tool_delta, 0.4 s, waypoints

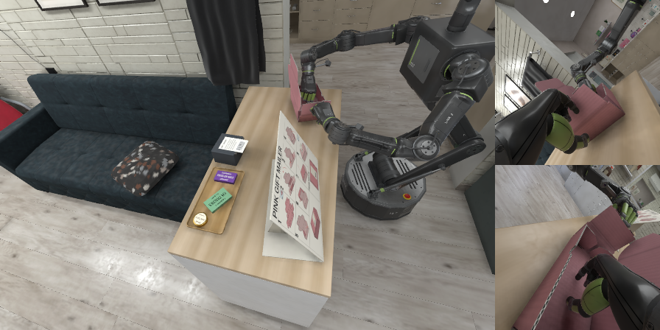R 226 743 1042, -15 99 -1, 5 -1 -100, 22, tips 15 21 124, 15 73 125, 6 43 74, -10 40 66, -21 39 59. L 232 674 840, -22 71 66, -1 68 -73, 27, tips 15 -17 124, 15 -76 125, 6 -44 75, -10 -40 67, -21 -39 59. Base. Camera 761, -10 75 65, 99 13 0

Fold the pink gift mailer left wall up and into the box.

R502496514500501500509t503492500i500501501m500500500r500500500l500500500 L508457541509507508501t500499500i500499500m500500500r500499500l500500500 B500500500
